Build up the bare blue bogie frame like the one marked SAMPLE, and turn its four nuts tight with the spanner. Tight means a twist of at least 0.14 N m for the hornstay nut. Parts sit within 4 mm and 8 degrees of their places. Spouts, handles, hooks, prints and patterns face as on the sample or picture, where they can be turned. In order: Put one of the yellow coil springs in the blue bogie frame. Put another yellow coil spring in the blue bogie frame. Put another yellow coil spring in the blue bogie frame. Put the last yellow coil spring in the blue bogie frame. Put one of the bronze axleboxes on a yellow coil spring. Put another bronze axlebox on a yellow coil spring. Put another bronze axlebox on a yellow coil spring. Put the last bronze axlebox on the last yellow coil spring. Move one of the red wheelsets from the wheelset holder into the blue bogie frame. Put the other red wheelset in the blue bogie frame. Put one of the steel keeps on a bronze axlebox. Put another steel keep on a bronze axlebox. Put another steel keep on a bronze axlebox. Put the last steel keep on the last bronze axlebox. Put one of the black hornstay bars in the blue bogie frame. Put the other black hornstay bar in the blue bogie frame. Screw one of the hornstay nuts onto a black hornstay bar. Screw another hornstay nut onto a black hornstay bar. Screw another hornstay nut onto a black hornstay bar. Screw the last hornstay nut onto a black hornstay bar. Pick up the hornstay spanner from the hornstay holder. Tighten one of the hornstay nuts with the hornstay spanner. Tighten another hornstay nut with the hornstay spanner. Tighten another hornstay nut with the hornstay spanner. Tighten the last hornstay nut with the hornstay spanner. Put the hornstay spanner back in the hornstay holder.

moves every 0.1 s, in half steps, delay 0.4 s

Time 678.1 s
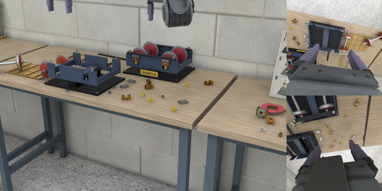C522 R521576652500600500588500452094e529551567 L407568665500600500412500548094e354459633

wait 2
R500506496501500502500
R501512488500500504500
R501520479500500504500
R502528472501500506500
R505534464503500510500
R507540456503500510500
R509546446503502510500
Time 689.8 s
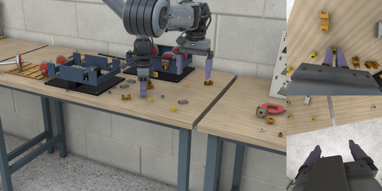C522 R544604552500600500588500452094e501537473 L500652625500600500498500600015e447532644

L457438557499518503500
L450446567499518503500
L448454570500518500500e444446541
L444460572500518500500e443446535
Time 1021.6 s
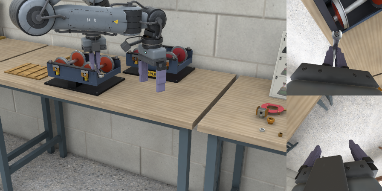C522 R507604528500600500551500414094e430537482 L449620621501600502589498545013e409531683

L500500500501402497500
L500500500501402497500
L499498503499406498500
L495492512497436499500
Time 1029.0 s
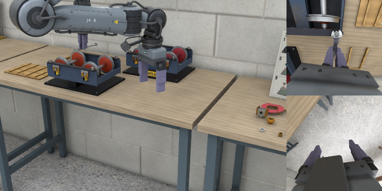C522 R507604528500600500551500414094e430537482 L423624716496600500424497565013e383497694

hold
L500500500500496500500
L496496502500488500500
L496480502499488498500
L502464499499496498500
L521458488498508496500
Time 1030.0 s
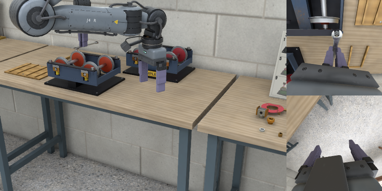C522 R507604528500600500551500414094e430537482 L423619715498600499424498564013e382491694

L587492446492532488500e525526506
L590494447490530489500
L587498446488530490500
L588498448491532491500
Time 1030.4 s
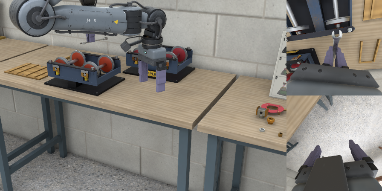C522 R507604528500600500551500414094e430537482 L441613705505600494441508580013e384493695

L585500447491532491500
L585506447489532492500
L582512449488530493500
L570520457488526495500
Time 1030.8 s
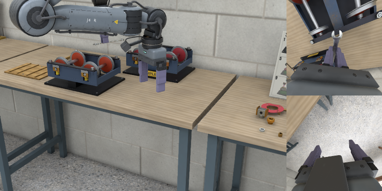C522 R507604528500600500551500414094e430537482 L458612694510598486460517590013e392502696

L553528467491522495500
L527528482496514497500
L506520495
L498512501
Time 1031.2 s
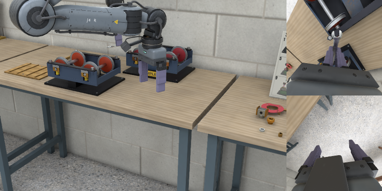C522 R507604528500600500551500414094e430537482 L476614683510596475483527595013e405514694

L500508500
L502506499
hold
hold
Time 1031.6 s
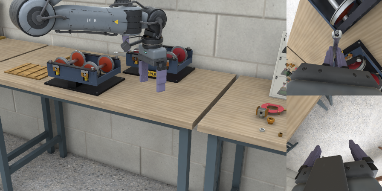C522 R507604528500600500551500414094e430537482 L481619679509595472492529595013e410518693

L499500503
hold
hold
L500504500500502500500
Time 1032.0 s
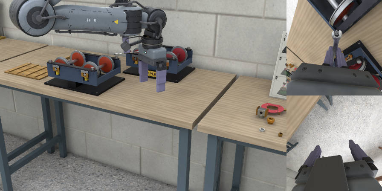C522 R507604528500600500551500414094e430537482 L481620679509595472491529595013e410518693

L500510500
L502508499
L501502497
L501500497505500502500
L502502495513500505500
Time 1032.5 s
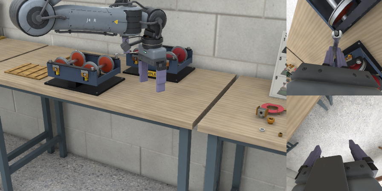C522 R507604528500600500551500414094e430537482 L481621679509595471492529595013e411519692

L502504495522500509500
L501506497529500513500
L500506500531500514500
L497506499531498514500
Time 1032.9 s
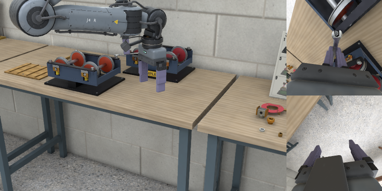C522 R507604528500600500551500414094e430537482 L481622679508597476492525597013e411519692

L500504500520498508500
L500504500508500503500
L498504501
L498504501
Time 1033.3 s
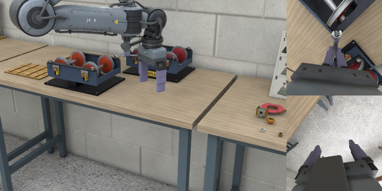C522 R507604528500600500551500414094e430537482 L481623678498600499490501599013e416522691

L498504501
hold
hold
hold
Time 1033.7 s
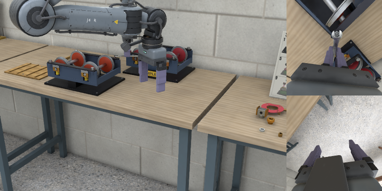C522 R507604528500600500551500414094e430537482 L481624678497600502490497599013e417523690

L499500494500516500500
L500500487500534500500
L501500484500540500500
L499500485500538500500
L497498484500538500500
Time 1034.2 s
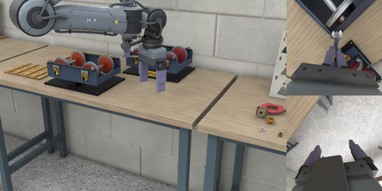C522 R507604528500600500551500414094e430537482 L481624678497600502491498600013e417523690

L497498484500540500500
L495500485500540500500e503490505
L493500486500538500500
L492500484500538500500
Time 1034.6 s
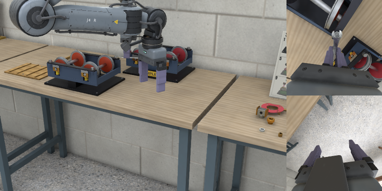C522 R507604528500600500551500414094e430537482 L481624674498600503520498598013e418523690

L490500485500540500500
L488500486500542500500
L488500486500542500500
L487500487500540500500
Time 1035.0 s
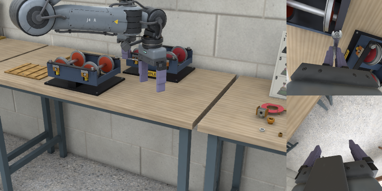C522 R507604528500600500551500414094e430537482 L480624671499600503547498588013e418521691

L488500488500538500500
L489500492501526502500
hold
hold
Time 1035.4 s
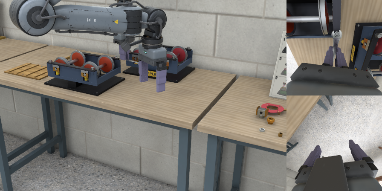C522 R507604528500600500551500414094e430537482 L478624667500600503570497571013e416520692

hold
L501500502500494500500
L503496505500486500500
L503480505498488501500
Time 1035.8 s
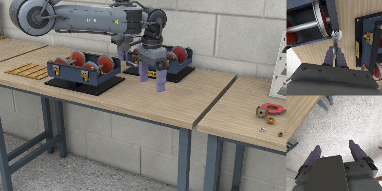C522 R507604528500600500551500414094e430537482 L477624666501600504579497561013e416520692

L496466502
L476460496499502503500
L452462488496508504500
L427472483491510504500
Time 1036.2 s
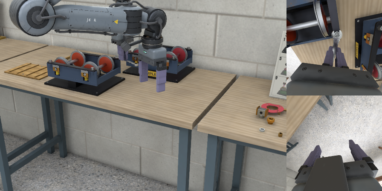C522 R507604528500600500551500414094e430537482 L477624667500600503576497566013e416520692

L407480479489512505500
L400486478490514507500
L399490476490514507500
L400494478490512507500
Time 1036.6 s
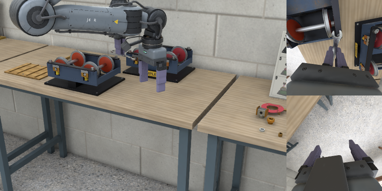C522 R507604528500600500551500414094e430537482 L470615665498600501578501563013e408514695

L398496479490512507500
L400496478490514507500
L399498476490514507500
L398500479491512509500
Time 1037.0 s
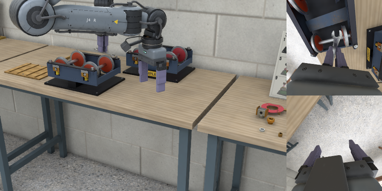C522 R507604528500600500551500414094e430537482 L448613661493600494583509555013e394505696

L398502479491512509500
L401506480491514509500
L403510479491514509500
L418520483493510508500
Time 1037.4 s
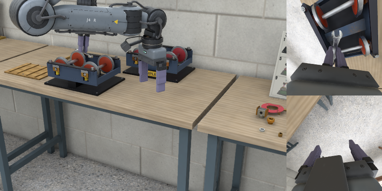C522 R507604528500600500551500414094e430537482 L425612656486598488587518545013e384495695

L438526488494508505500
L468526494497506504500
L490520498
L500512500
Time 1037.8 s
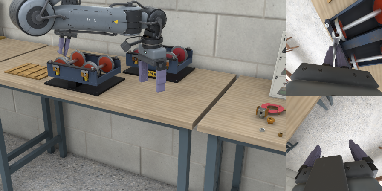C522 R507604528500600500551500414094e430537482 L404614652478596483590526535013e379490693

L501508502
hold
L500502500
hold
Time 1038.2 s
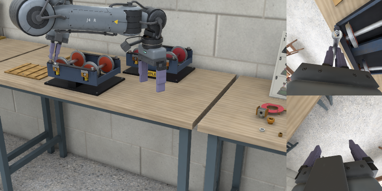C522 R507604528500600500551500414094e430537482 L397619651476595483590529532013e380492693

hold
hold
L502506499
L502510499501498502500
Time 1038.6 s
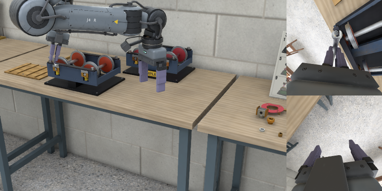C522 R507604528500600500551500414094e430537482 L397620651475595483590529532013e380493693

L499508498
L497504499502500499500
L495502498504500494500
L496502497508500489500
L496504497514500482500
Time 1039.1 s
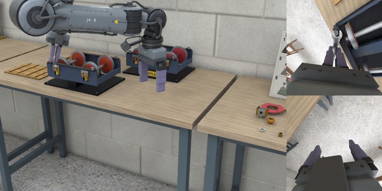C522 R507604528500600500551500414094e430537482 L398622651475595483590529533013e380495693

L499504498518498473500
L498504501521498470500
L499504503522500471500
L499502503514500484500
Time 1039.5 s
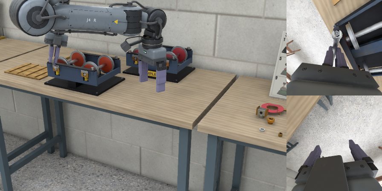C522 R507604528500600500551500414094e430537482 L397623650483598489592520534013e378492692

L501502502506498495500
L501504502
L501504502
hold
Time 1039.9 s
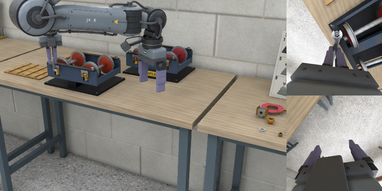C522 R507604528500600500551500414094e430537482 L396623650501600502594498535013e375490691

hold
L495502498500516500500
L487502495500532500500
L485500496499538498500
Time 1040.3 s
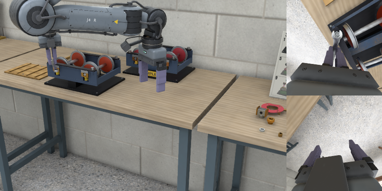C522 R507604528500600500551500414094e430537482 L396624650501600503593498536013e375491691

L485500496500538500500
L484500499500536500500
L485500501500536500500
L485500501500538500500
